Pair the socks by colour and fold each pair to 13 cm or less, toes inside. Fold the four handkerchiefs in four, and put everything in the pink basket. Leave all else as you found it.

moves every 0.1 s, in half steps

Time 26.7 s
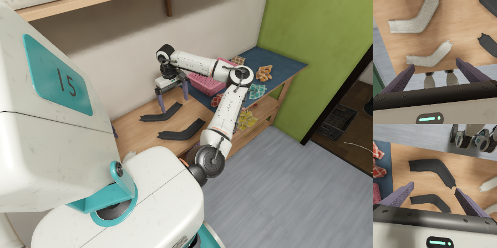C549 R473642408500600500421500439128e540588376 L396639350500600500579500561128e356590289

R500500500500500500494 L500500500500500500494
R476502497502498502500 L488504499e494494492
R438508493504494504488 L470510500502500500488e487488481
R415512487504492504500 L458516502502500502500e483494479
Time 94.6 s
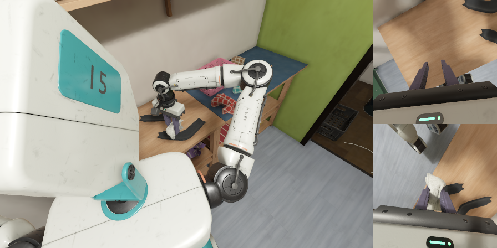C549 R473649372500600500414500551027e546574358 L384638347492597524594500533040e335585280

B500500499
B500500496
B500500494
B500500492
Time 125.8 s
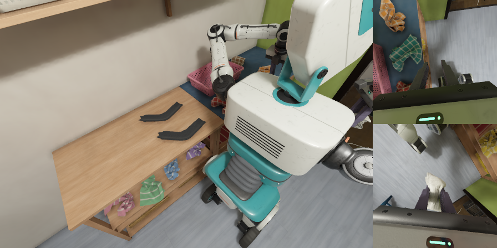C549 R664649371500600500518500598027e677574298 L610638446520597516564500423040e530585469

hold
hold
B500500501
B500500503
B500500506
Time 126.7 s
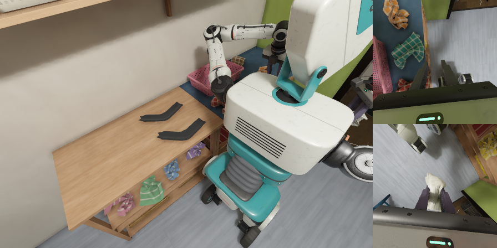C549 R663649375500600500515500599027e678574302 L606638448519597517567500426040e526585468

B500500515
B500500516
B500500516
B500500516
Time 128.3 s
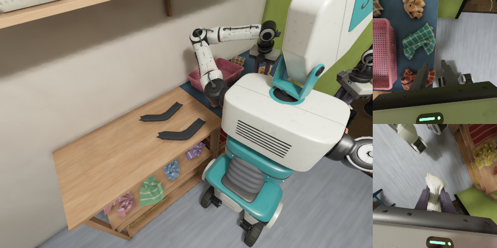C549 R657649390500600500501500600027e683574319 L590638453517597519577500436040e509585462

B500500522
B500500530
L498500500 B500500537
R498500502 B500500543
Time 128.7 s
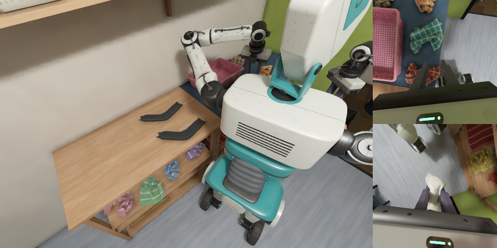C549 R652649399500600500491500600027e684574330 L579638456515597521583500444040e498585457

B500500548
B500500554
B500500560
L498500500 B500500565
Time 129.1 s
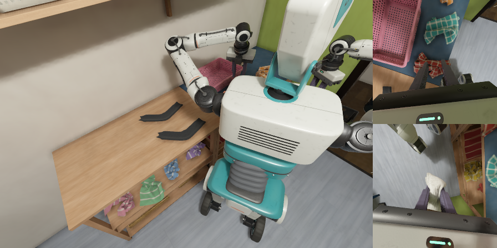C549 R641649414500600500474501596027e684574350 L559638457511597523591500459040e480585445

B500500569
B500500572
B500500575
B500500578
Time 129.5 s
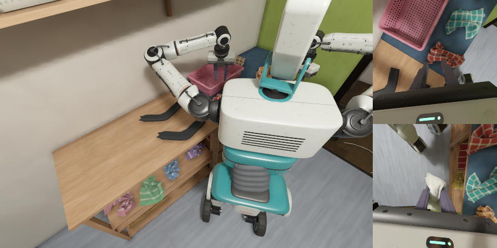C549 R622649430500600499453501588027e679574377 L533638454505597525598500480040e459585425

B500500580
B500500582
B500500583
B500500583
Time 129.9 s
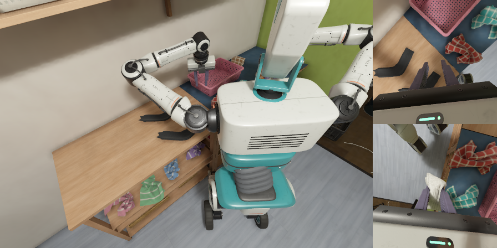C549 R598649443500600500432501573027e666574406 L505638443499597526600500505040e441585397

B500500582
B500500580
B500500578
B500500576
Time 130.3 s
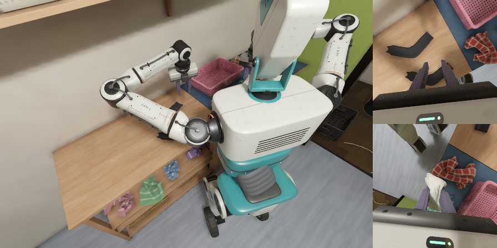C549 R572649449501600500416501555027e647574430 L482638427493597525596500530040e431585365

B500500574
B500500570
B500500565
B500500561
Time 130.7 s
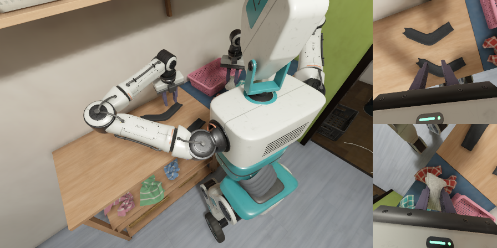C549 R549649449501600500407501536027e625574447 L466638408488597523587500549040e429585337

B500500556
B500500550
B500500544
L500500502 B500500538
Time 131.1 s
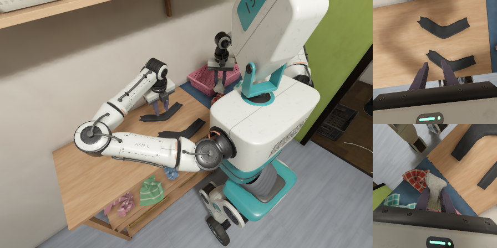C549 R533649446501600500402501521027e608574456 L457638393485597521579500561040e431585316

B500500531
B500500524
B500500517
R502500502 L502500502 B500500510
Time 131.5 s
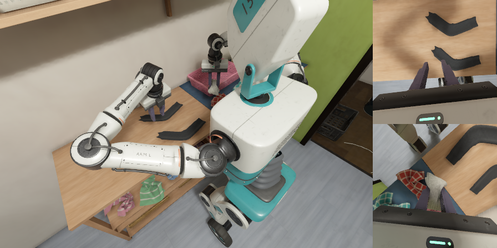C549 R526649444501600500401501515027e599574459 L453638386483597519575500567040e433585306

hold
hold
hold
hold
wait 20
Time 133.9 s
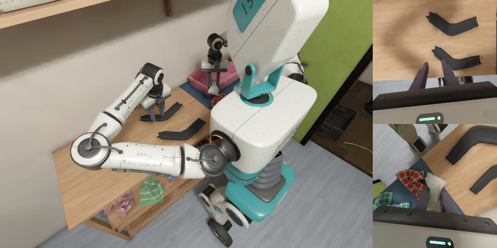C549 R526649444500600500401500515027e599574459 L453638386483597519574500567040e434585306

R502500536502490500500
R504500570504480500500
R504502582504476500500
R502504580504476500500
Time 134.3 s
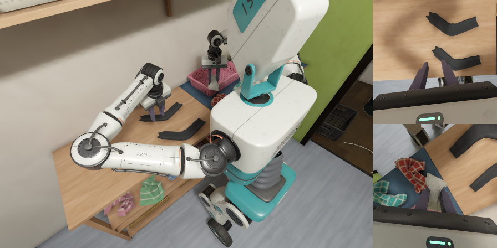C549 R526649456500600502400500502027e601577461 L453638386483597519574500567040e434585306

R498504578506476500500
R498504578506476500500
R494504576506476500500e494508504
R492506574506476500500e492508504
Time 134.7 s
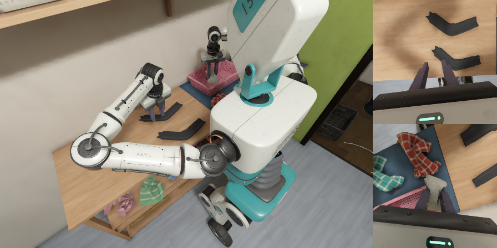C549 R526650473499600505401500484027e601581462 L453638386483597519574500567040e434585306

R488506571506476502500e488508503
R484506569506478502500
R480510571506478502500
R476516575506476502500
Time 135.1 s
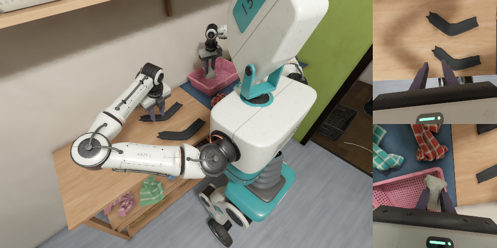C549 R523652489497600508406500467027e597583463 L453638386483597519574500567040e434585306

R472524581506476502500
R470530580506478502500
R470536576506478502500
R472540567506478502500
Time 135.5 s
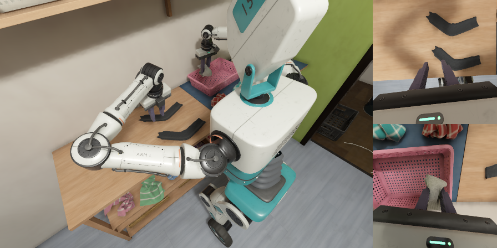C549 R516658506494599510413500451027e587590465 L453638386483597519574500567040e434585306

R479542549506476502500
R486542533506478502500
R493542518504488502500
R498544504502496502500
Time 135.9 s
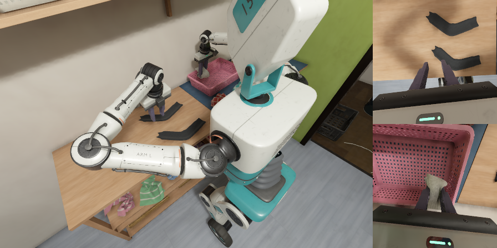C549 R513668514491599512421500439027e582596465 L453638386483597519574500567040e434585306

R500546500
R500548500
R500550500e496514502
R500554500
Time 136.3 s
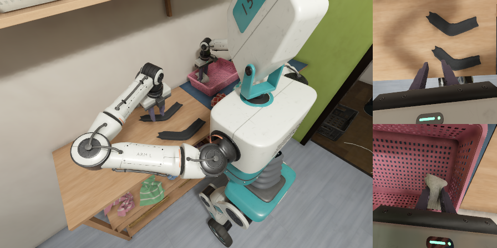C549 R513679514491599512421500439027e582600466 L453638386483597519574500567040e434585306

R498554500
R500554500
R500532500
R500510500
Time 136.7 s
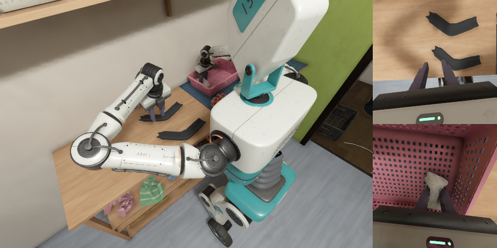C549 R513689514491599512421500439027e581605466 L453638386483597519574500567040e434585306

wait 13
R500500500500500500514
R502500502500500500527
hold
R502502502500500500540
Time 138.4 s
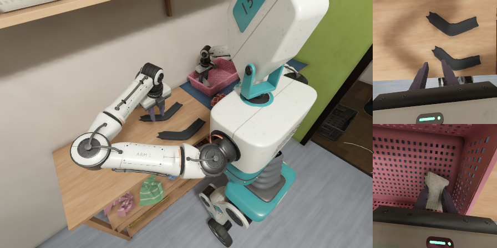C549 R513689514490599512421500439044e581605466 L453638386483597519574500567040e434585306

hold
hold
hold
R502500500
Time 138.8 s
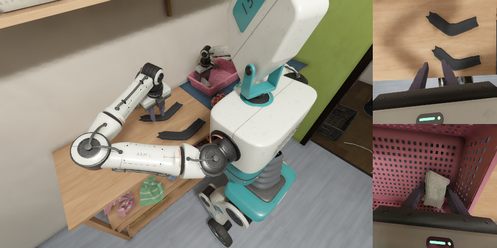C549 R514689515490599512421500439067e581605466 L453638386483597519574500567040e434585306

hold
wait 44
R500500500500500500513
hold
hold
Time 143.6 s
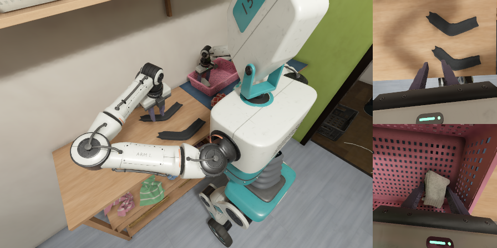C549 R514689515491599512421500439069e581605466 L453638386483597519574500567040e434585306

hold
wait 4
R500498500
R500488500
R500476500
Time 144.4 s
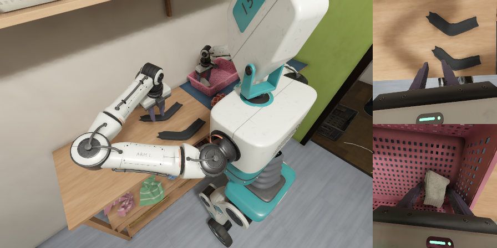C549 R514688515490599512421500439080e582605466 L453638386483597519574500567040e434585306

R502462498
R504450496
R504444494
R502444494500500500497
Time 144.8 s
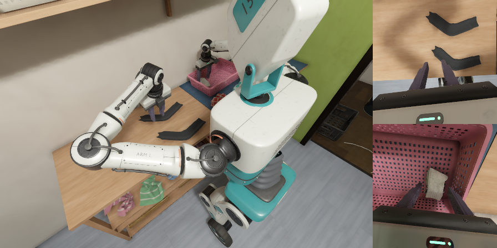C549 R514678514490599513421500439080e584600466 L453638386483597519574500567040e434585306

R502448492
R505450488500500500493
R503452482
R501452480500500500497
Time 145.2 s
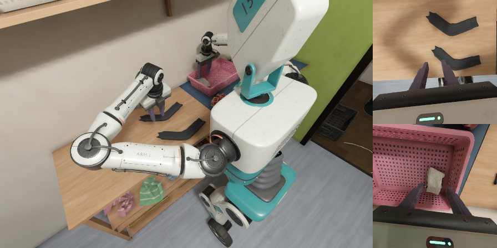C549 R515666511490599513421500439073e587594466 L453638386483597519574500567040e434585306

R501452476
R503454476
R501470484
hold
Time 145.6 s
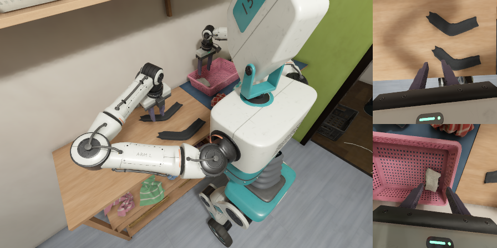C549 R515657507490599513421500439070e590590465 L453638386483597519574500567040e434585306

hold
hold
R475502475498498498495e482490493 L481516525500510500500
R449502449498494498490 L461532552500518500500
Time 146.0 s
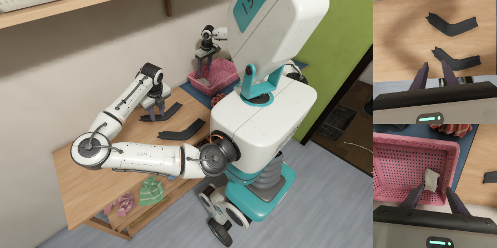C549 R514657504490599512421500438070e588589465 L452639389483597520576500564040e433585307

R439504443500492498500 L455540560498522500500
R443506445500494500485 L457538560500522500497
R447506447498494500500 L459538558500522500500
R447508447498492500495 L459540556500522500500
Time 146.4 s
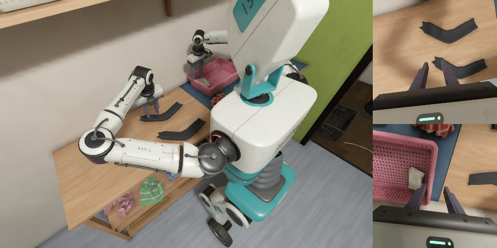C549 R501658492491599511425500434055e579588463 L442648401488597521586500551040e432590315

R447508449498492500500 L461542554500522500500e498518532
R449508451500494500497 L461542554502520500500e500516534
R448514453500494500500 L461542554502520502500
R446522453500492500497 L459544556500518502500
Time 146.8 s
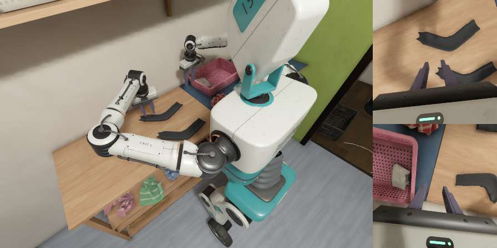C549 R489661481491599510428501430047e569589460 L434658413492597522593500537037e432595324

R447530451500492500500 L459546560500518500500
R445536451500494502496 L459548560502518500500
R445542451498492502500 L459550558502516502500
R448546453500492500497e449520473 L461550556500516502500
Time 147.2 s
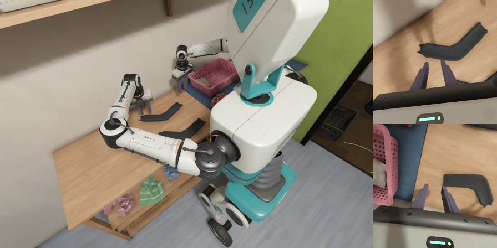C549 R477668470490599509432500426040e558594455 L425668426495597522597500524037e434602336

R454550459500492500500 L465548550500516500500
R462550466500494500497 L470546542500518500500
R473546477500494502500 L478544531500518502500
R483544485500492502500 L487544521502516502500
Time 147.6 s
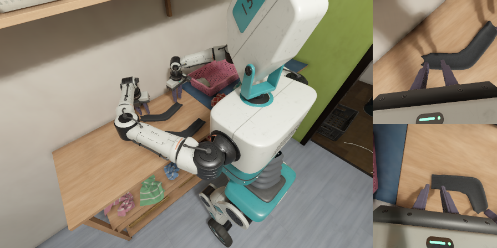C549 R469678463490599509436500423034e549599450 L418678435498598522599499512037e439609348

R492540494 L493540510e505516514
R498538498 L498540502500502500500
R500538500 L500536502
R500536500 L500534500
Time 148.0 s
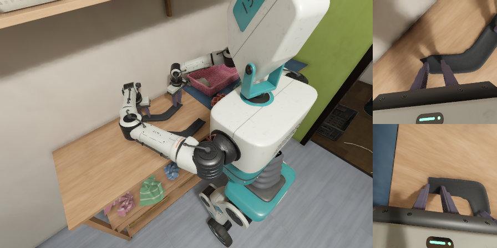C549 R467688462489599509438500421034e548604450 L417688436499598522600500506037e440613350

R500520500 L500520500
hold
L500504500500500500497
R500504500
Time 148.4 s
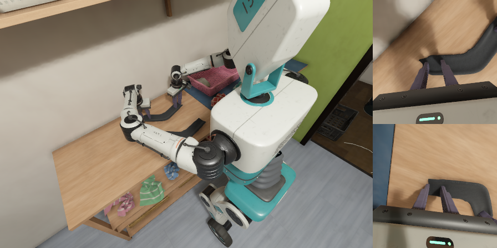C549 R467690462489599509438500421034e547605450 L417690436499597523600500507037e440614350

hold
L500502500500500500496
hold
L500502500500500500503
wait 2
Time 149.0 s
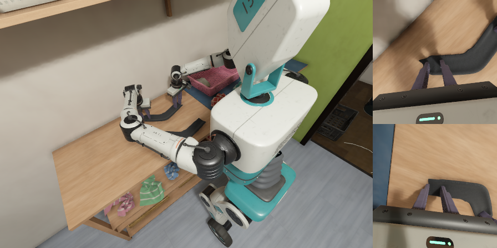C549 R467690462489599509438500421034e547605450 L417690436499597523600500506033e440614350

R496504496500500500490 L506502500500500500493
R493504490500500500490 L514502501500500500490
R491504487500500500490 L516502501500500500490
R493504490 L512504501500500500490
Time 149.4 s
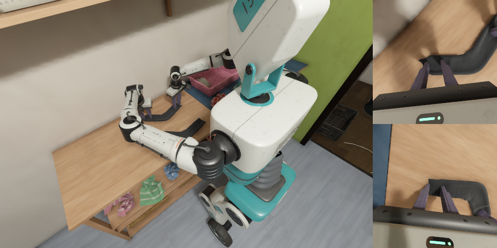C549 R466690460489599509438500421025e546605449 L420690436498597523600500506036e440614349

R494504494498500500490 L508504500
R496504494498500500490 L506502500500500500490
L504502500500500500490
L500504500500500500490
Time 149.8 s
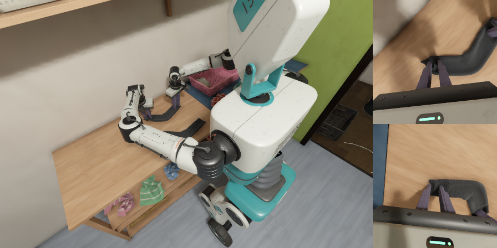C549 R465690459489599509438500421017e545605448 L421690436498597523600500506016e439614349

R500504498500500500495 L498504500498500500496
R500504500500500500493 L498502500498500498492
R500504500500500500494 L500502500500500500492
L500504500500500500492
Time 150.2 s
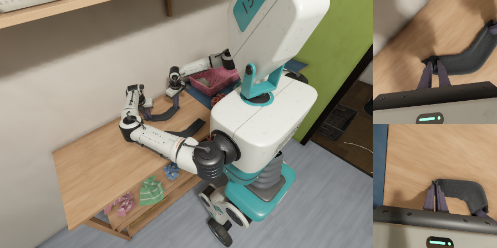C549 R465690459489599509438500421005e545605448 L421690436498597523600500507015e440614349

hold
L500502502500500500495
hold
hold
hold
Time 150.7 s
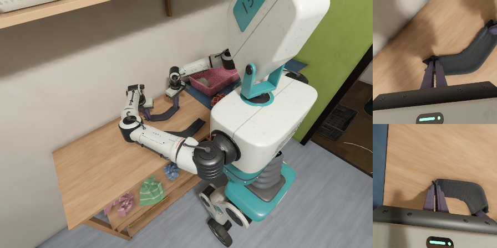C549 R465690459489599509438500421005e545605448 L421690436498597522600500507006e440614349

hold
hold
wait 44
R502482496 L502480496
R506458492 L506458494
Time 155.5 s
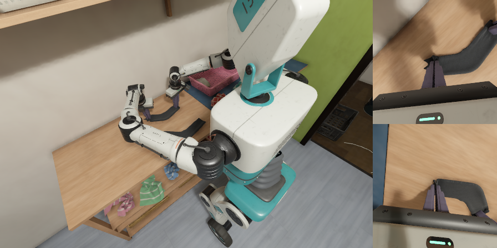C549 R465690459489599509438500421004e546604448 L421690436498597522600500506003e439613348

R511448489 L511448489
R517454483 L515452485
R521460477498502498500 L519460479498502500500
R528462469 L527464473e489468477
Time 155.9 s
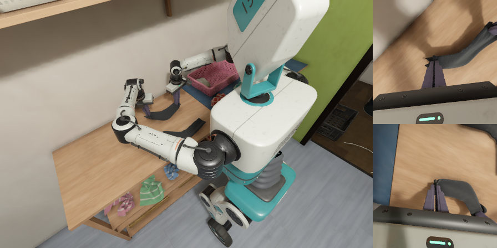C549 R469679455489599509438500422004e550597451 L425678433498597522600500506003e437608344

R536466460498504498500e526462509 L534466464496502500500
R543468450498504498500 L543468454496504498500
R547470444498504496500 L547472448496504498500
R551478441 L549478447494504498500
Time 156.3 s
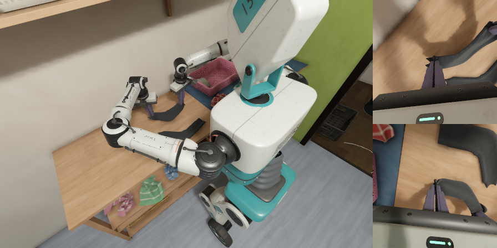C549 R478671445491599508436500424004e556589453 L433671423499598521600500504003e434602335

R549484441498502498500 L547482446494504500500
R547488442496504498500 L545488446496504500500
R545494444 L543496446496504498500
R543502444498502496500 L541502450
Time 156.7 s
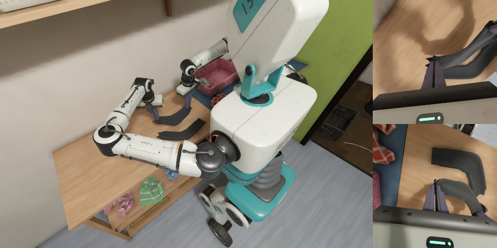C549 R488669432492599507434500425004e562584454 L443669411499598518600500501003e431600326

R541506446498502496500e506484496 L539506450496502500500e496494468
R541508446496502498500e504484496 L539508448496502500500e498492466
R543510446496502498500 L541510448
R543514444498502498500 L541516448496502498500
